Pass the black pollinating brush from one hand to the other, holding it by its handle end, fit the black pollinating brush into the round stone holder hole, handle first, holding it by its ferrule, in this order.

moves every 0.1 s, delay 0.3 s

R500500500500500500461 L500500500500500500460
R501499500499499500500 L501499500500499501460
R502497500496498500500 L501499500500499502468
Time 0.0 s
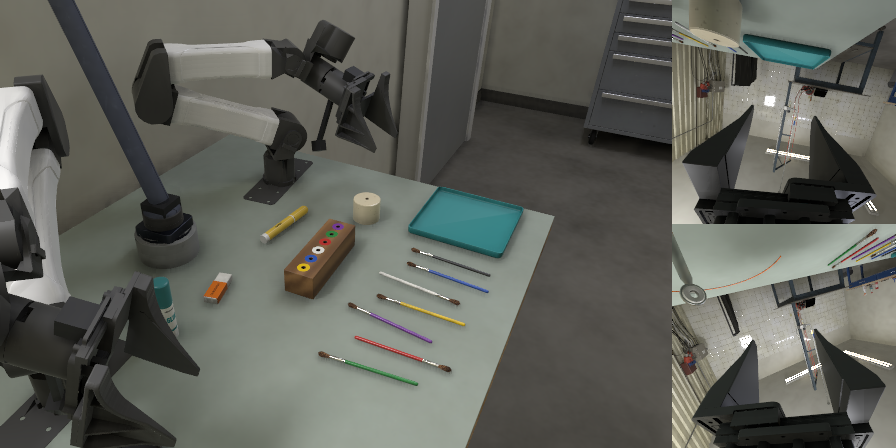C533 R468614341594535497507490599075 L526616494577536447557499582075

R502496500
R502496500495498499500
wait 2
R502496498496499500500 L505492502503499502500
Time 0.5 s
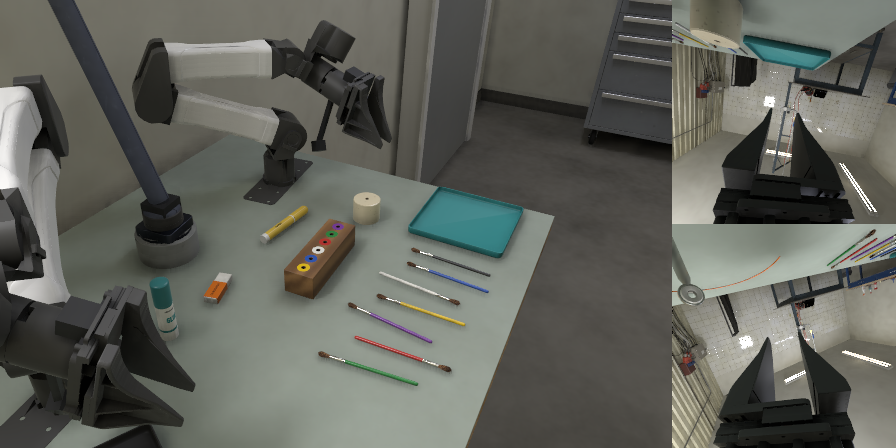C533 R468614341594535497506490599036 L526616493576536447557499582030

R502495499495498500500 L510487502507500504500
R504492501493497499500 L521475498509502507500
R505489502491496498500 L534466492511504510500
R506487503489494498500 L545466483511503514500
R507486503489494498500 L553474474511500518500
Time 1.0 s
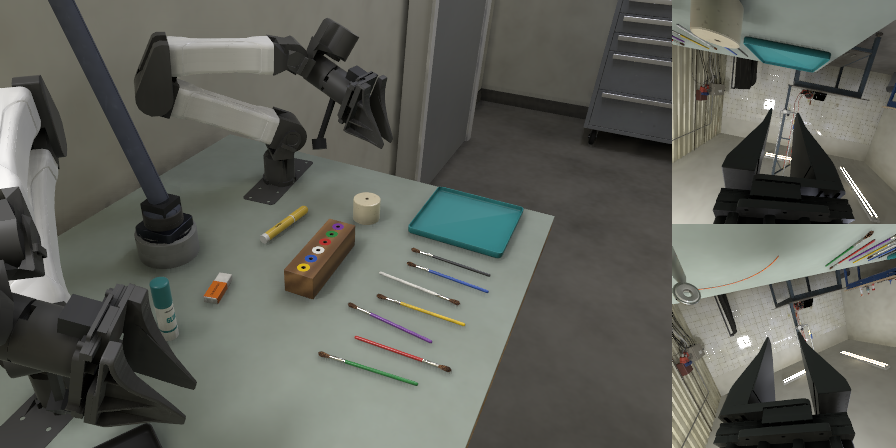C533 R469613342594534498505491600036 L527615493574540446558500581030

R507486503489494497500 L553488465511496521500
R508484504488494497500 L550502458511492523500
R508483504488494497500 L542515453511488523500
R508483504488494497500 L535521450512486521500
R507482504488494496500 L528526447512485518500
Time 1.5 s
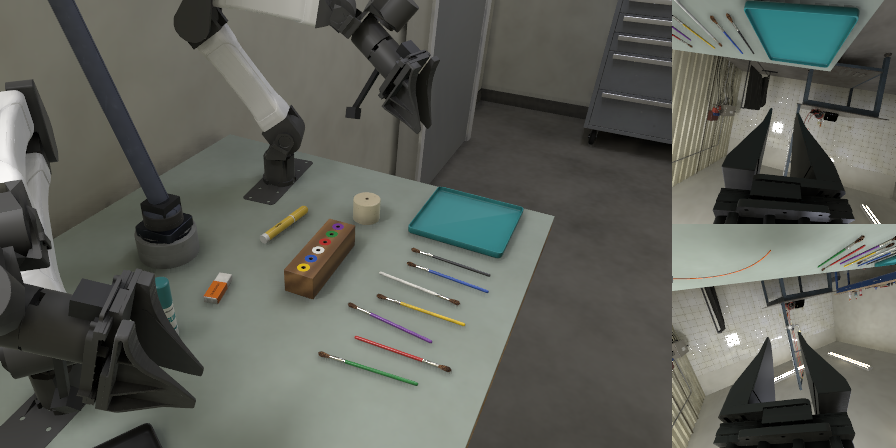C533 R470611345594533503497498600036 L544604481560558444567502574030

R507483503488494496500 L523528445512485515500
R507483504488494496500 L518531444512485511500
R507483505488494495500 L513533443512486509500
R507482506488494495500 L512534439510488505500
R506482506488494495500 L512534437508489502500
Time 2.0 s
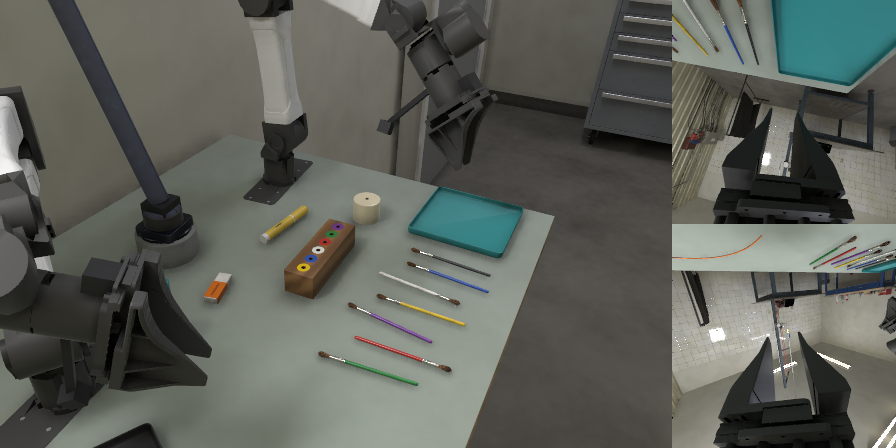C533 R472608349595531509489506599036 L556611459548576457561507579030

R506482506489494495500 L511537443507491500500
R505483505490495495500 L511540453505493499500
R505484503491496496500 L511542473505494500500
R504486501492497496500 L511540490504495500500
L510530499503496500500
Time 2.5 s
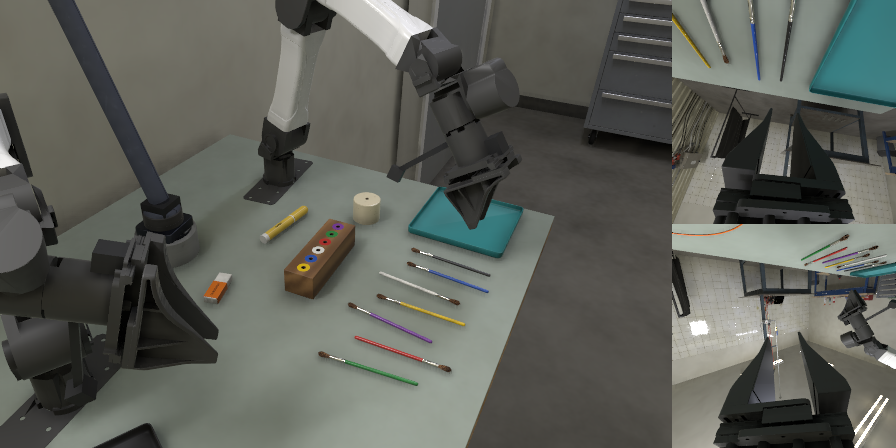C533 R474605353595528515481514597036 L558625435545584469555501583030

R503489498 L510518501
R502489498494500497500 L508511501
hold
R502490497 L504510503501498500500
hold
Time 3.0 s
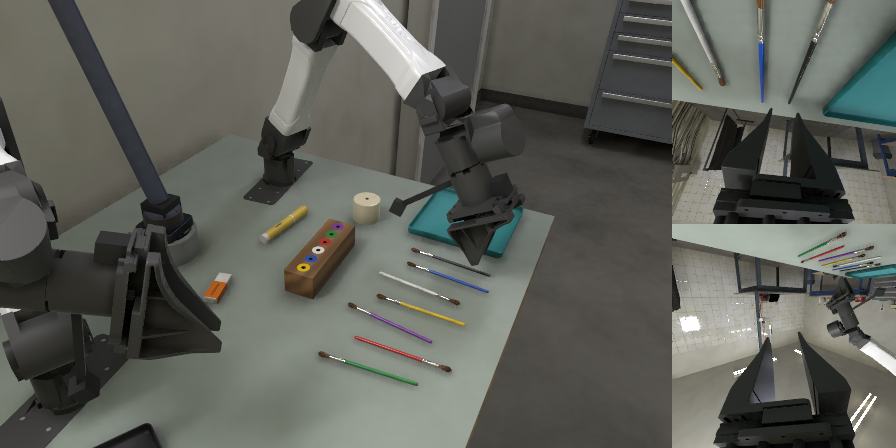C533 R475604354595527517478518596036 L560635431544586474553498585030

hold
L509511501500499500492
L514514498
L513523501
L510530504502499502500
L506528504502500502500
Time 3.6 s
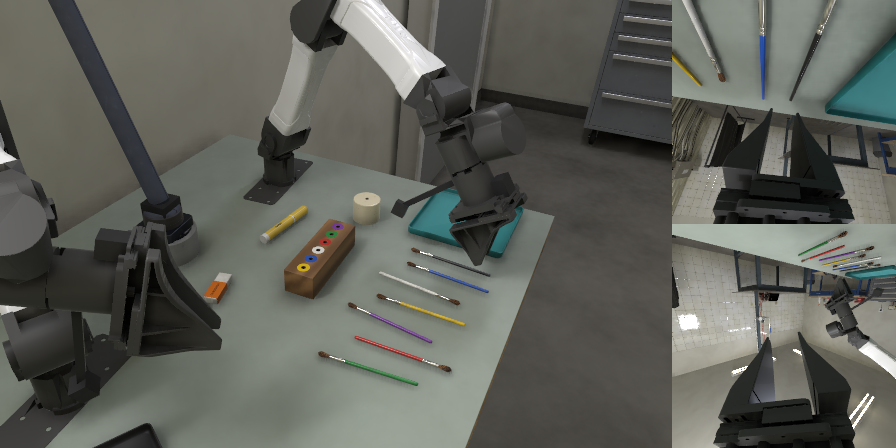C533 R475604355595527517478519596036 L561635430545585473553499585022

L502525505
L500521505
hold
hold
L500514503501501502478
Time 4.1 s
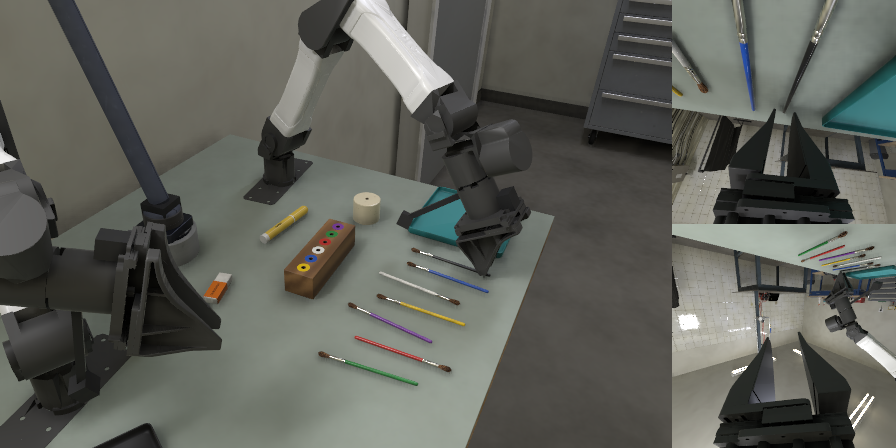C533 R475604355595527517478519596036 L563642431544586475552498586022

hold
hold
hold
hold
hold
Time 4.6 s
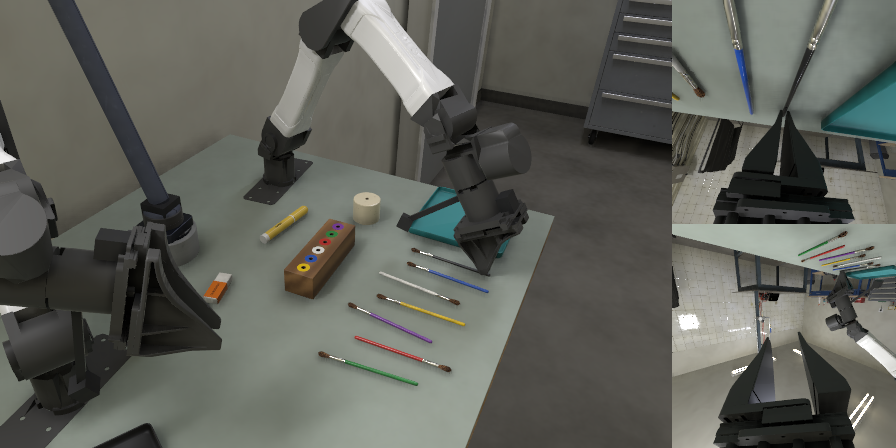C533 R475604355595527517478519596036 L563642431545586475552498586004

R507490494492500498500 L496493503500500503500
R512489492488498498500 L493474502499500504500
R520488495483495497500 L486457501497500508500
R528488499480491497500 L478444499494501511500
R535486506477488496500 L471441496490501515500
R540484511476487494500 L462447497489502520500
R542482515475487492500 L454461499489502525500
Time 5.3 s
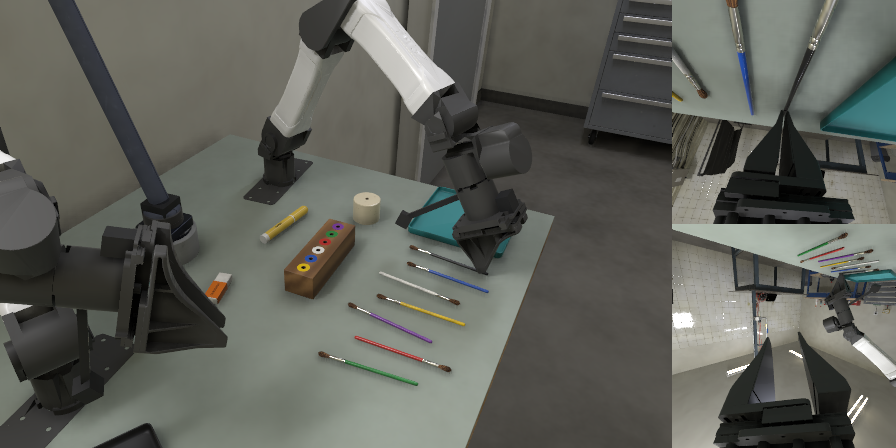C533 R476603355594528519474523594036 L562641432542588476552499585004

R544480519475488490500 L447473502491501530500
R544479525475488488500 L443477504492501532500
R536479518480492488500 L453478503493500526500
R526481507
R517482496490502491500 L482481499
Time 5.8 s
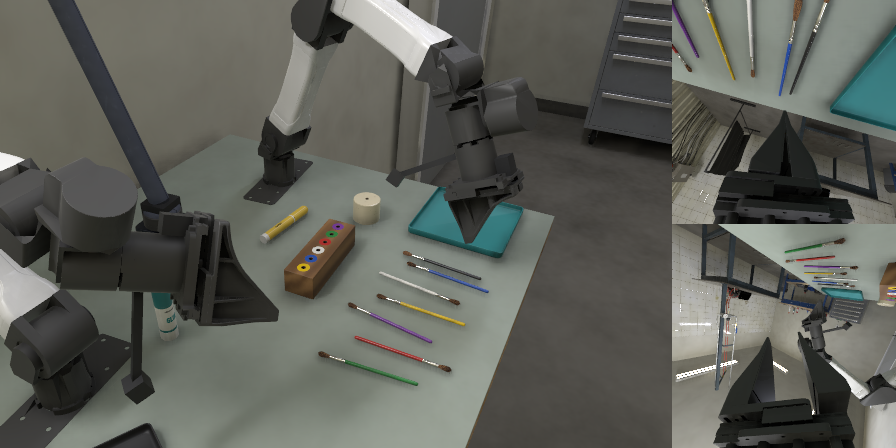C533 R488604365588533534454540579036 L553626430525591465553517583000

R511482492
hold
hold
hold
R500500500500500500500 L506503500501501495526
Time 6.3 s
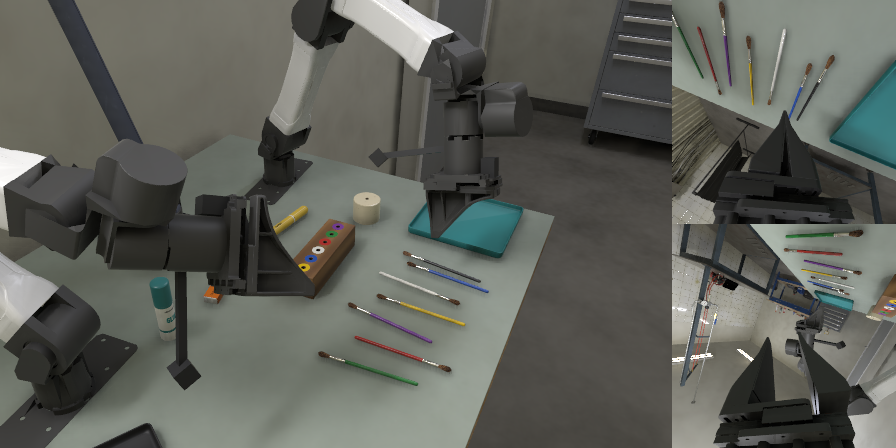C533 R495602370587533537451554568036 L541625431503593463548531582000

L512505499502501490500
L520507498503502485500
L526507498504502480500
L529506497505502477500
L530504495505502475500
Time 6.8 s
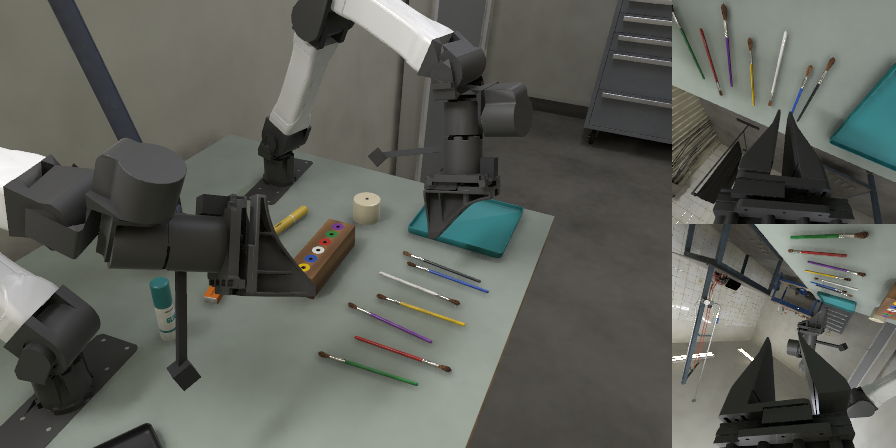C533 R496602370588533536452555568036 L541625431503593463548531582021

L531502495505501474500
L531502495505501474500
L529509496505500477500
L525516496506500481500
L521520497
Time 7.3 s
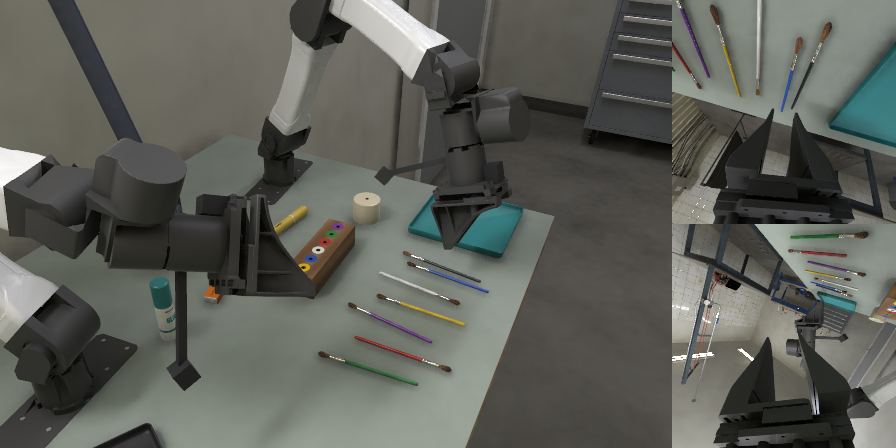C533 R496602370588533536452555568036 L548629430521592468554516582026

L517522497504500491500
L513523498
L508522500
L503518502
hold
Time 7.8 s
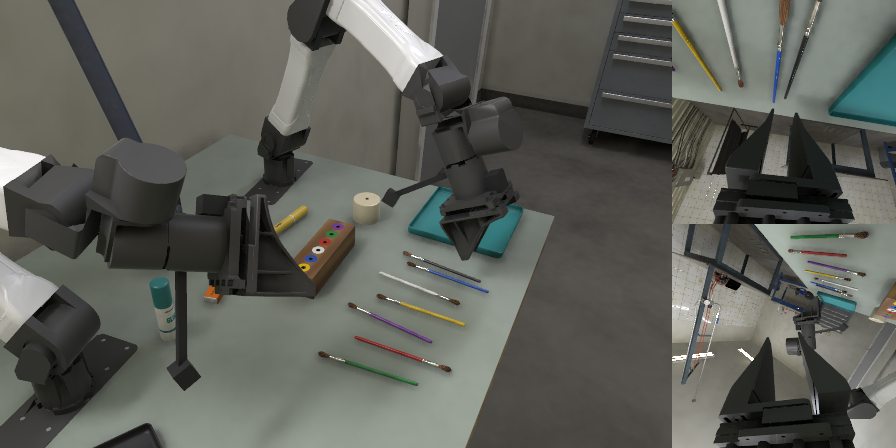C533 R496602370588533536452555568036 L555633429539588473556501583026

hold
hold
hold
hold
L503515499502501499494
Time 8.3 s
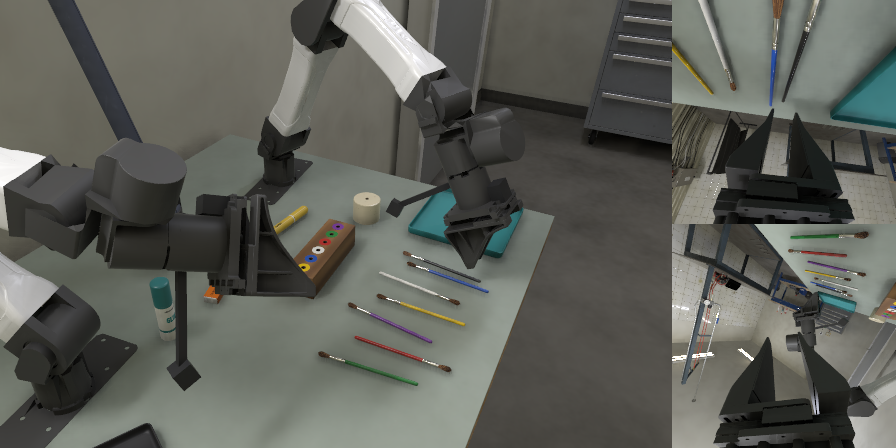C533 R496602370588533536452555568036 L557636428541587473556499583026

L505520496501501498500
L505526496502501498500
L503531498503501499500
L500530501
L498526502503501501500
L497520502
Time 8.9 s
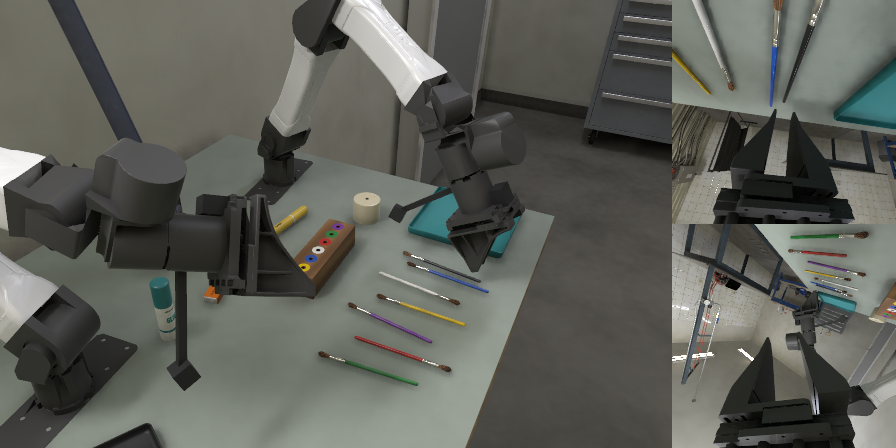C533 R496602370588533536452555568036 L559638427542586473556499583020

hold
L498513500502501500500
hold
hold
L498513501502501500480
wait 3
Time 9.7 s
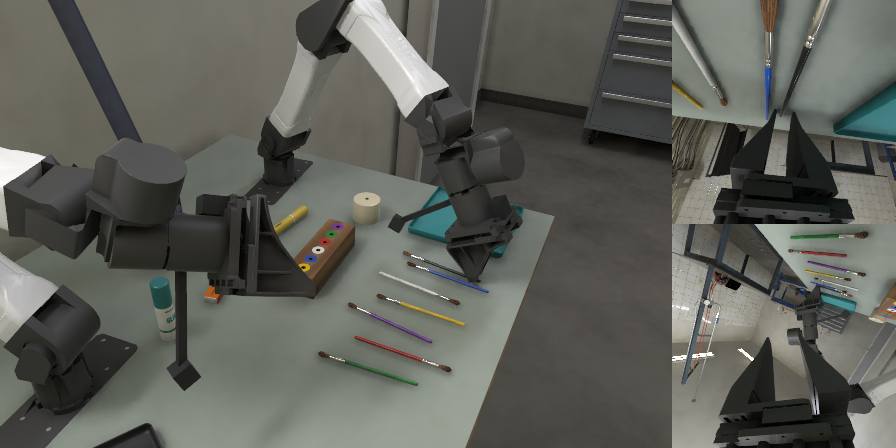C533 R496602370588533536452555568036 L558642428542587474556498583020

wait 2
R507492502496499496500 L493494501501501503500
R514485506493499493500 L489475500499501505500
R522482518489495490500 L484459500497501508500
R528480531486491489500 L480445500494501512500
R530479543485489487500 L474442499491501516500
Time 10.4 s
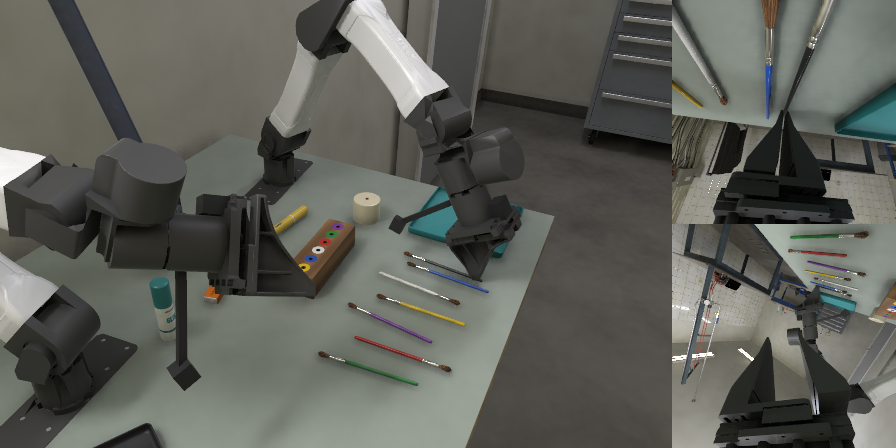C533 R496602370587533536452555568036 L559642427542587473556498583004

R530478551485488486500 L466448499490501521500
R526477556486488484500 L457461503490500526500
R522478557487488484500 L451472507492500530500
R518478558488489484500 L447476508493499533500
R515478559490490483500 L447471506492499533500
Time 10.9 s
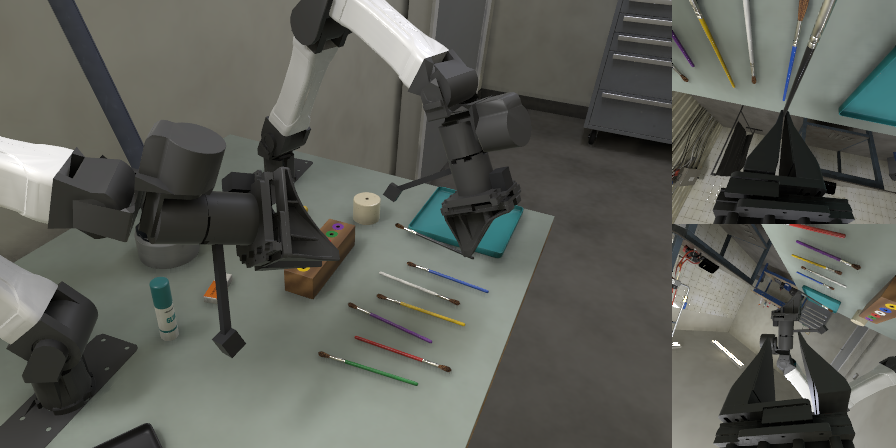C533 R501601384583533545445564554036 L554630426532589468557508582004

R510478561491490483500 L451465503491498531500
R504480562492490483500 L455462502490497529500
R499480562494490484500 L459461502491496527500
R497480562495491484500 L464461502491496524500
R498483559497492486500 L472463501492496519500
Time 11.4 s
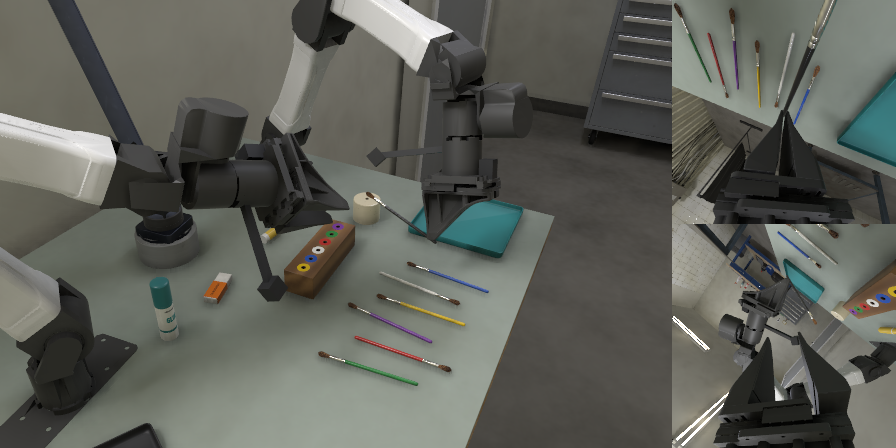C533 R504601411575531558444577531036 L538623429499592462549534580004

R502487553498494488500 L479466500492497514500
R509491541499497491500 L485472499494497510500
R515493528 L490477498
R516491517501501494500
R514489510
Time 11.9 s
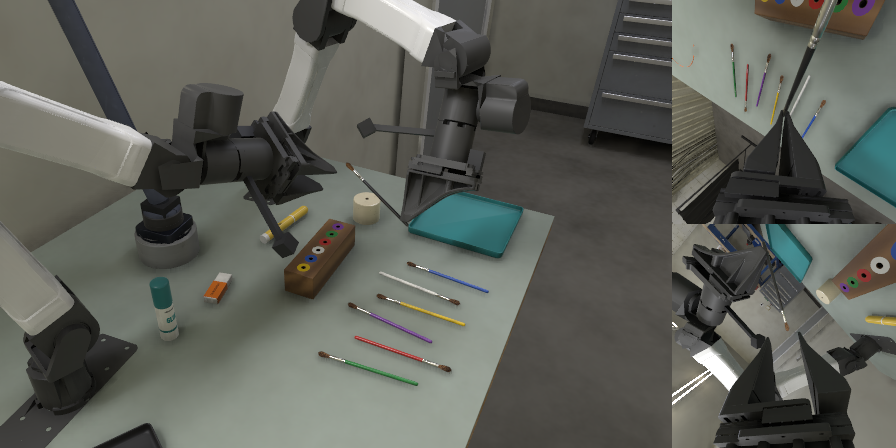C533 R500600432569529567448583518036 L528617430479588457537548579004

R510487507 L499484498
R508487505
hold
L501485498496499499500
hold
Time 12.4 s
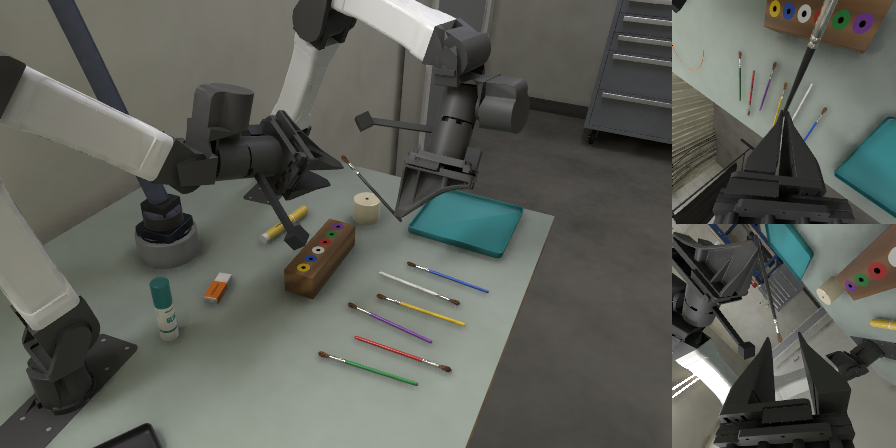C533 R503602439568528567450585516036 L526614430474586456533551579004

hold
R511491506501500497500
R516492509
R521493513
R524494515501500498492
R523495515
R521495514
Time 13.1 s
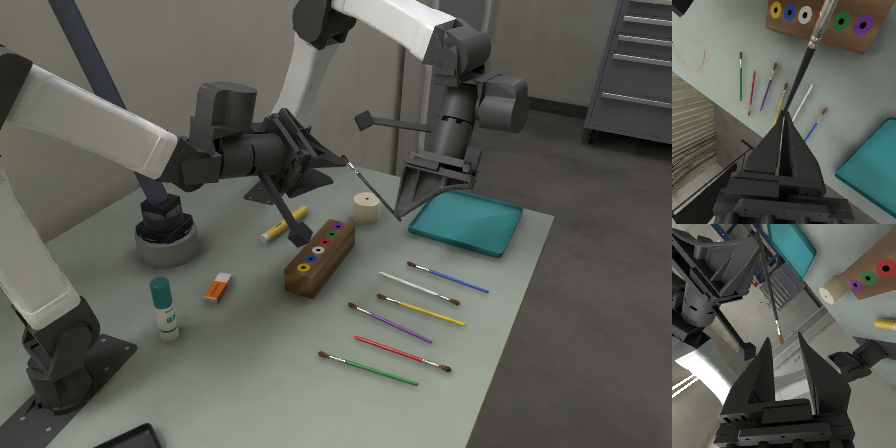C533 R505602440569528567450585516036 L526614430473585455533552579004

R516494512502499497500
R512494509
hold
hold
hold
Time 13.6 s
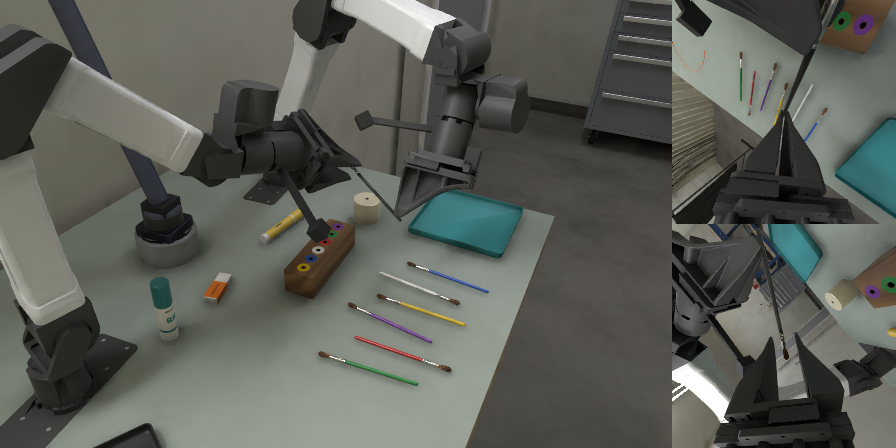C533 R511603444569528567450585516028 L526614430473585455533552579004

hold
hold
hold
R506492504501499497472
hold
hold
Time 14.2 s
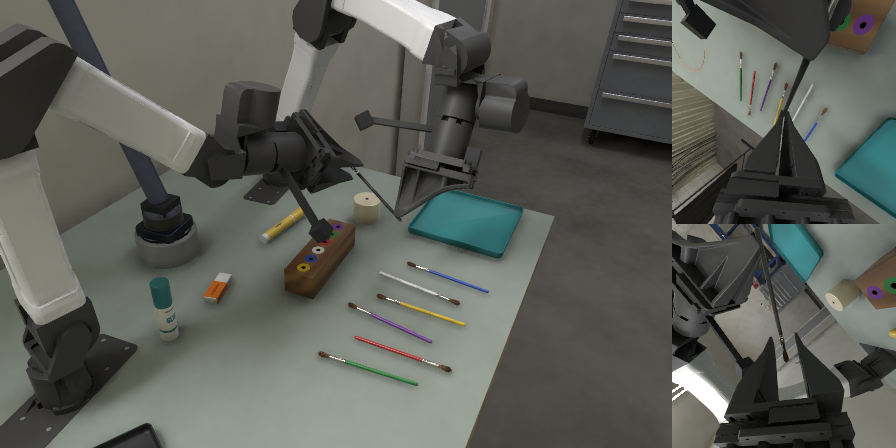C533 R511603444569528567450585516028 L526614430473585455533552579004

hold
R505493504
hold
hold
L501486498496499499532
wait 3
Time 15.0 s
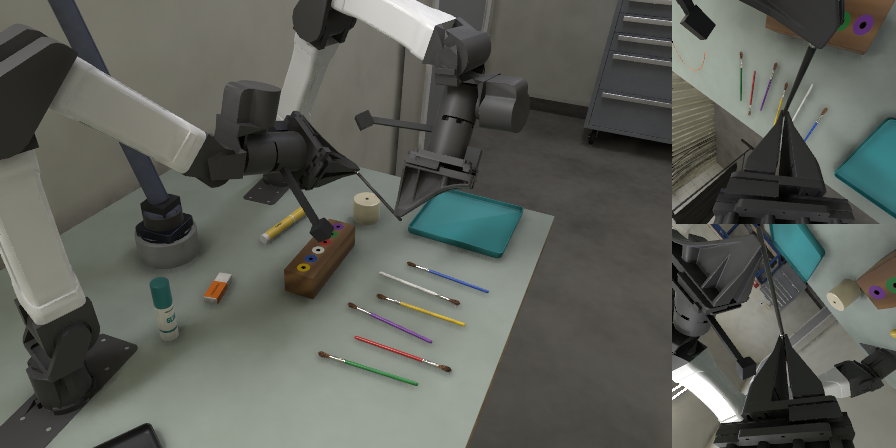C533 R511603444569527567451585516004 L526614430473585455533552579004

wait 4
R505495503502501499500 L504489501498500501500
R505498502502502501500 L507489505499500504500
R505500503504504504500 L516484514498497506500
R504502505506505507500 L524481523496493508500
R506501509509508510500 L524480536495488510500
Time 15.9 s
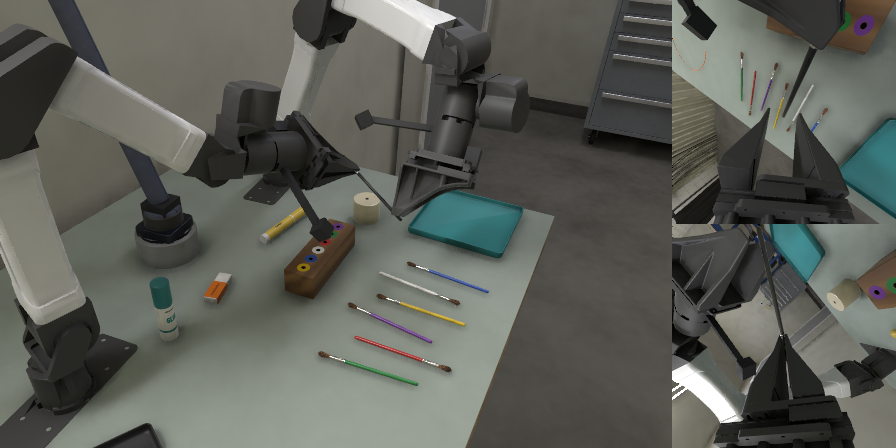C533 R511603444569527567451585516004 L525614430473585455533552579036

R507500512513510513500 L519477544494485511500
R508500516516511515500 L514476546492483511500
R508499519518512517500 L509476544491483511500
R507499520519512517500 L505477540491484510500
R507499521520513518500 L504479534491486508500
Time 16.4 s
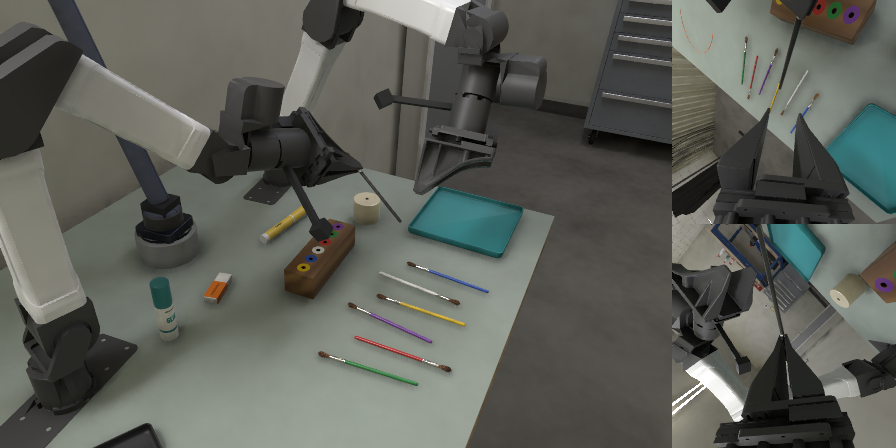C533 R513602446571527566447581524004 L534608438474582449521556580036

R507499521520513518500 L502483526492489507500
R506500521520513518500 L499486519493492505500
R506500521521513518500 L497488512494495503500
R505500522521513517500 L495489507
R504500523521513517500 L495490503496499500500
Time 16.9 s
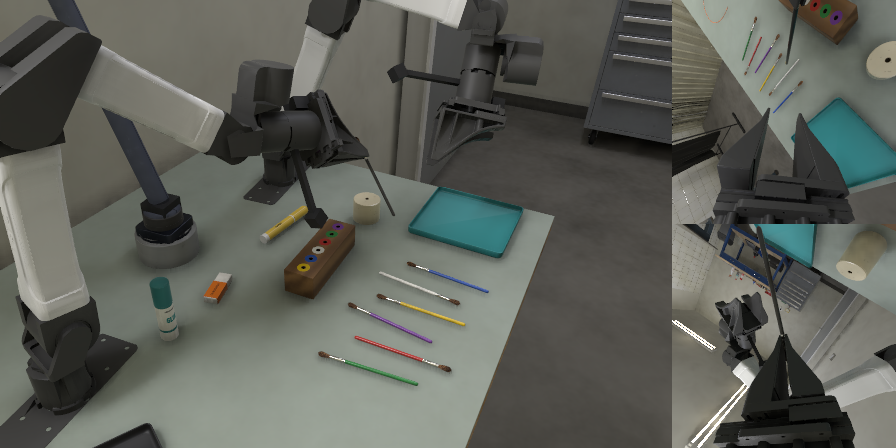C533 R515600453574524563439564546004 L540603454478576439497562578036

R504500524521513517500
R504499525522512517500
R504498524522512516500
R505497524522512516500
R505496525522511514500
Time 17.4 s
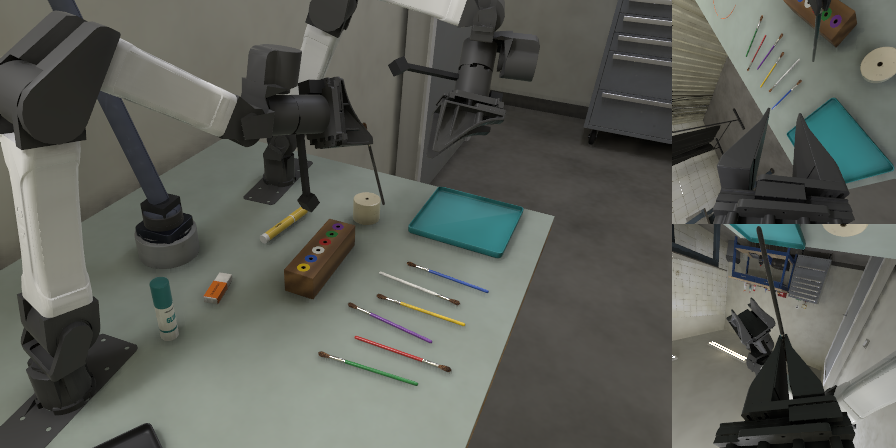C533 R517597461577522559437540566004 L541602457478573435491564576036

R505497526522509512500
R505500525520508509500
R502516517514506507500 L496493501
R500528509508505506500
R499529504
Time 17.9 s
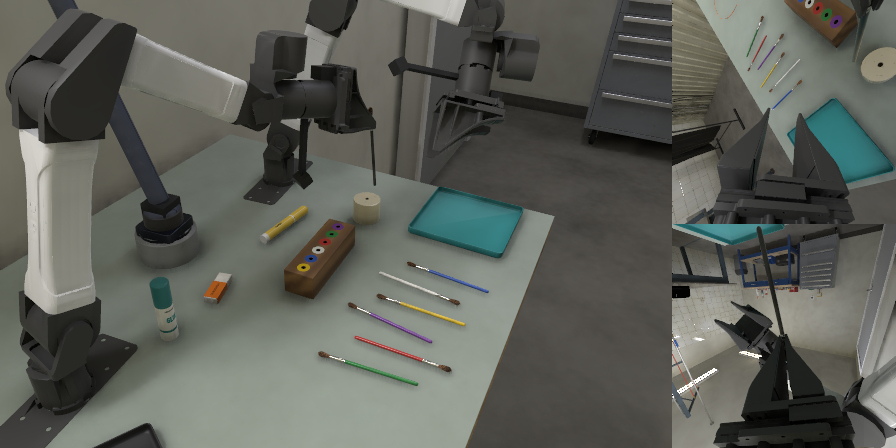C533 R519594470580519556441513580004 L541602457478573435491565576036

R498526500502502503500
hold
hold
hold
hold
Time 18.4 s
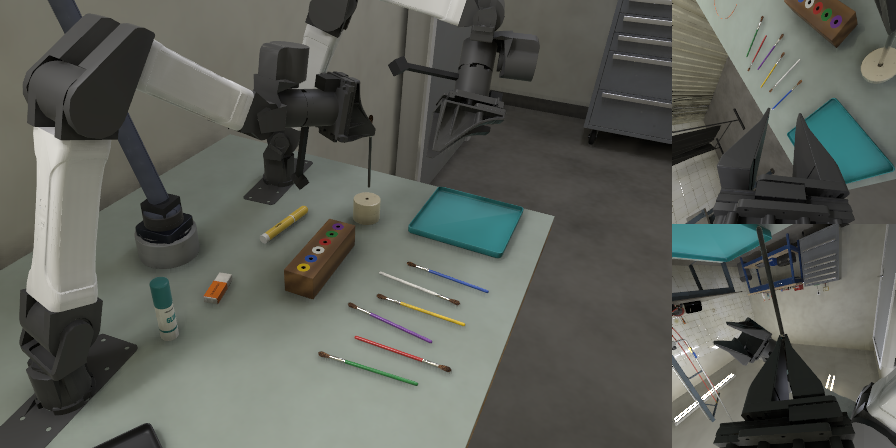C533 R519600473582520555444501583004 L541602457478573435491565576036

hold
hold
R501513502
R502516503500501502500
R502518504
R502519503500501503500
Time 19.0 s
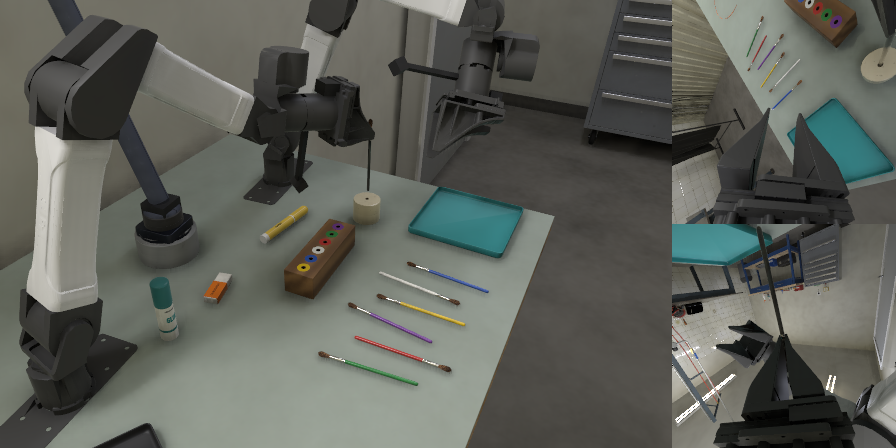C533 R519601473582519555444501583004 L541602457478573435491565576036

R501518503
R501515502500501502500
R501516502500501502500
R501518502499501502500
R501518502
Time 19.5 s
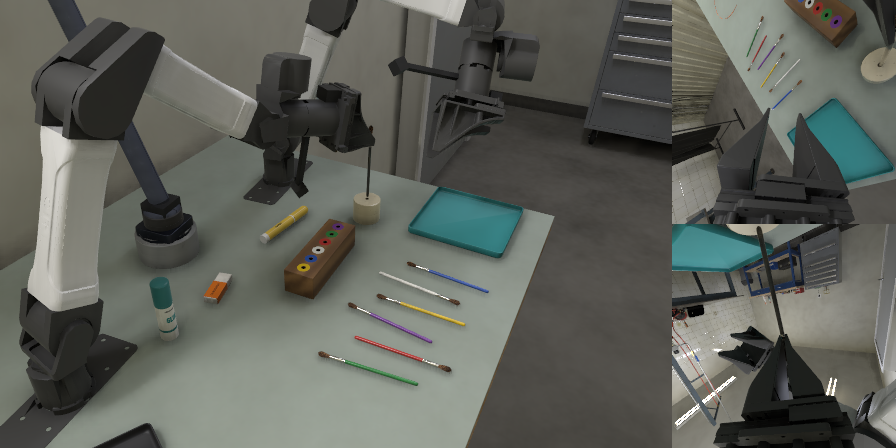C533 R519604473581521554444500583004 L541602457478573435491565576036

hold
hold
hold
R499500500501500501500
R498487499503500499500
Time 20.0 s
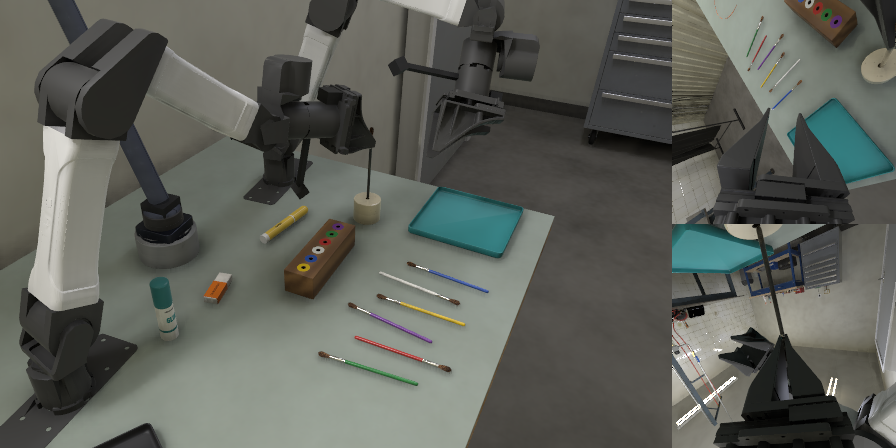C533 R519605474581521554445500583004 L541602457478573435491565576036

R497487497501500499500
R497492496499500499500
R497504497496500501500
R498517498494500502500
R498523498493500503500
R499525498
R499525498494500503500
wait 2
R499517498
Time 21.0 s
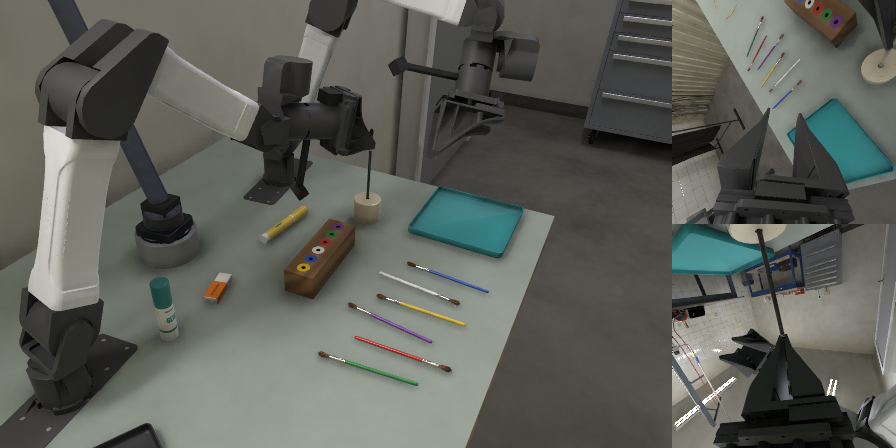C533 R519606474581522554444501583004 L541602457478573435491565576036

R499516498496500502500
R500513499500500501500
R501511500503500499500
R501514499504500499500
R500518499504500499500
R499522499
R499524499
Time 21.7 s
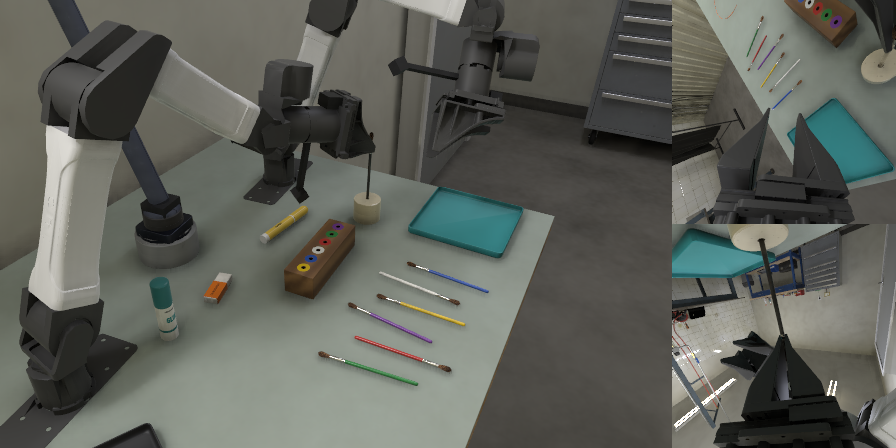C533 R520607473581522554445501583004 L541602457478573435491565576036

R499524499
R500522499
R500520499
R500518499
hold
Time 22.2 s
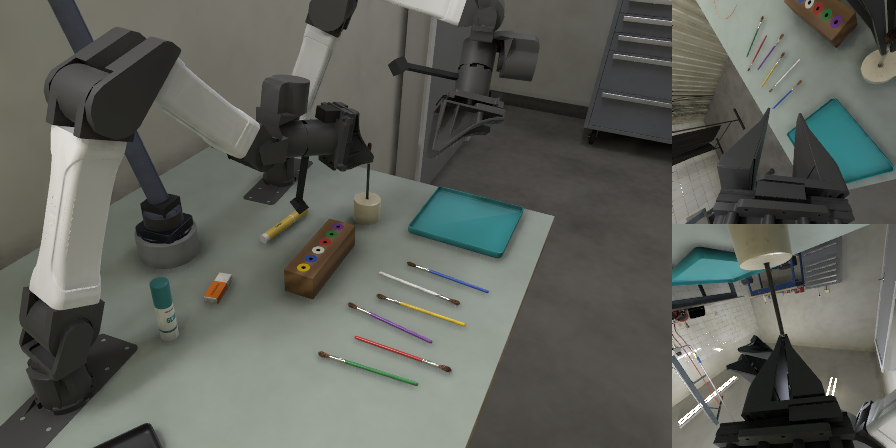C533 R519612473582520554445500583004 L541602457478573435491565576036

R500515499500499502500
hold
hold
R500515499499500502532
hold
hold
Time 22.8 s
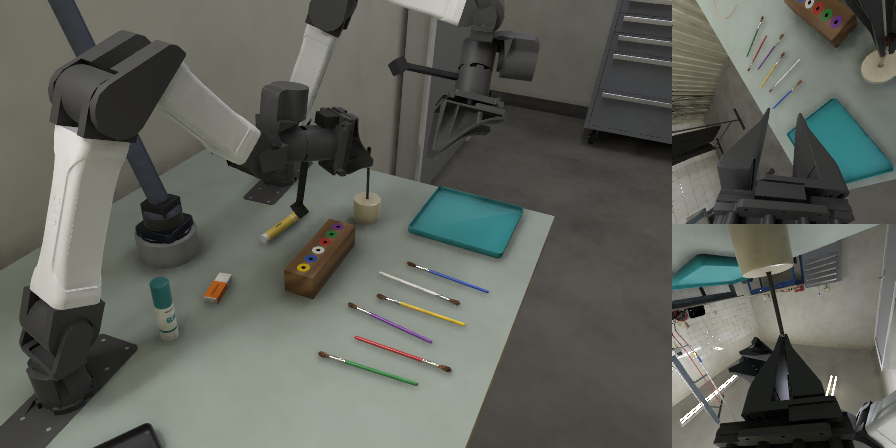C533 R519613473582518554445499583004 L541602457478573435491565576036

R500513499500500502500
hold
hold
R494498495502501500500
R486488490503502499500
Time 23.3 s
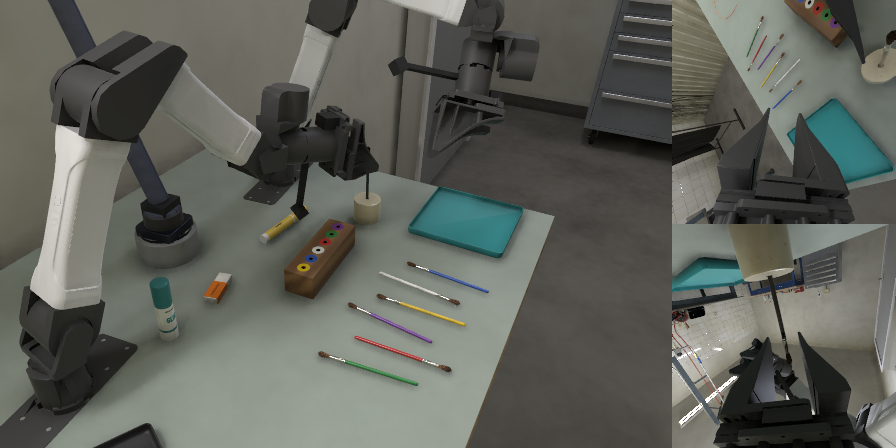C533 R519614473582519554445499583036 L541602457478573435491565576036

R472486480501502500500
R461482471500502501500
R455474470
R456475472
R464483475
R472493478
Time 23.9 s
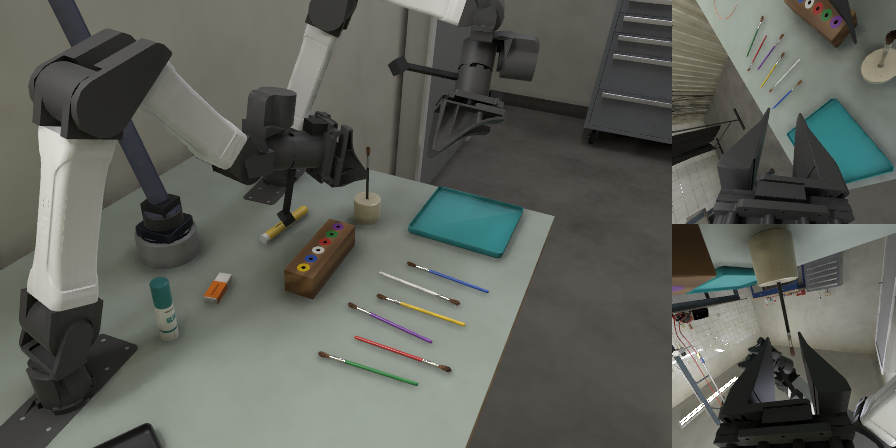C533 R514615468582521554445500584036 L541602457478573435491565576036

R481501483498502502500
R487504487
R491504491
R494503493
hold
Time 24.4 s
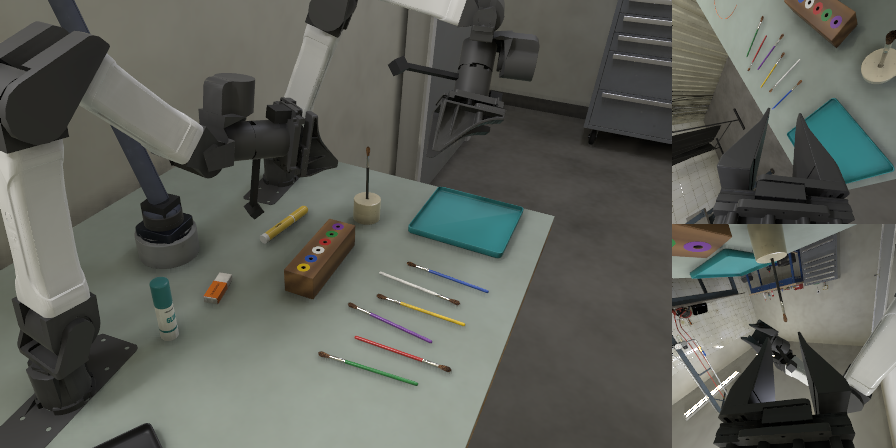C533 R501606461582518555445499583036 L541602457478573435491565576036

hold
hold
hold
hold
hold
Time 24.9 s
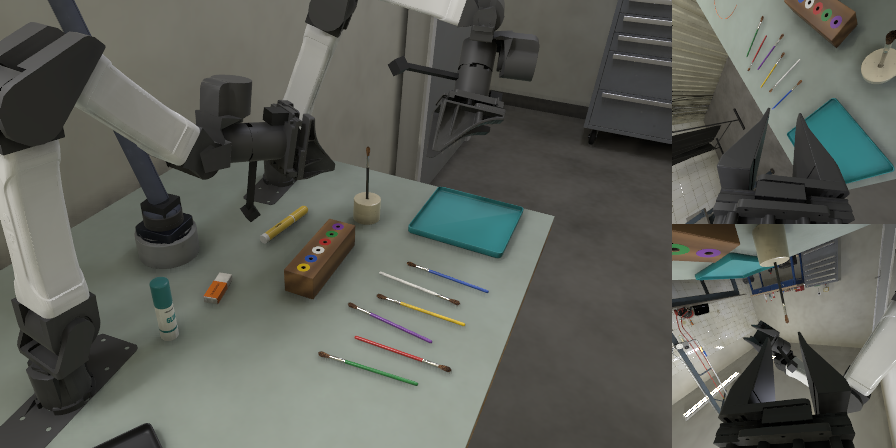C533 R500607460582519554445500584036 L541602457478573435491565576036

hold
hold
hold
hold
hold
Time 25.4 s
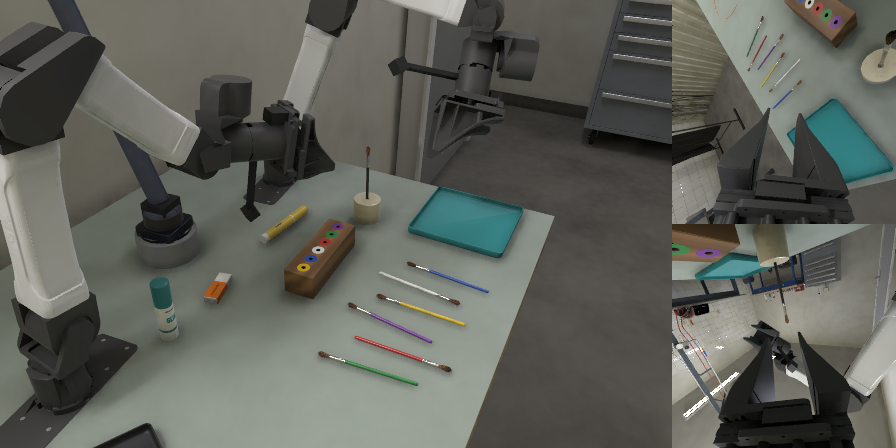C533 R500607460582519554445500584036 L541602457478573435491565576036

done
